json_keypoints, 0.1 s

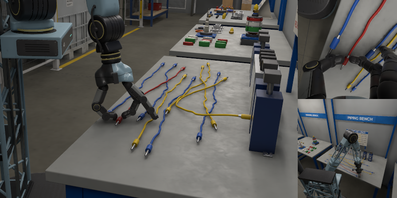R 379 -346 849, 16 -11 -98, 98 12 14, 11, tips 0 -20 158, 30 101 173, 0 15 161, -30 102 173. Base. Camera 367 -1426 1293, 9 94 -33, 100 -8 4
{"arm": {"points": [360.5, -332.7, 967.3, 364.0, -347.7, 847.2, 394.8, -343.8, 851.7], "thumb": [0.0, -19.9, 157.8], "index": [30.3, 100.9, 172.6], "middle": [0.0, 14.8, 160.5], "ring": [-30.3, 102.4, 172.9]}, "base": [0.0, 0.0, 0.000]}

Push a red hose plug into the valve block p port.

{"arm": {"points": [365.1, -330.7, 965.2, 359.4, -350.6, 845.3, 398.5, -346.3, 849.3], "thumb": [0.0, -23.6, 157.8], "index": [30.3, 103.9, 171.6], "middle": [0.0, 19.8, 160.5], "ring": [-30.3, 105.4, 170.9]}, "base": [0.2, 0.0, 0.000]}
